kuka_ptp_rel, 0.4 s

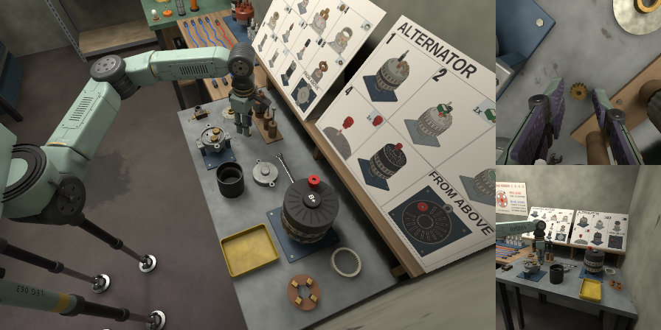R joints -64 96 84 90 83 96 21, 747 175 44, 0 0 -100, 74 67 0, 33. Torso joints 584. Base. Camera 562 -398 679, 17 54 -82, 93 -35 -4

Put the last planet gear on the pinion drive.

PTP_REL {A1 -0.29, A2 -1.20, A3 1.34, A4 0.67, A5 1.20, A6 -1.34, A7 -0.30}
GRIP(13.2)
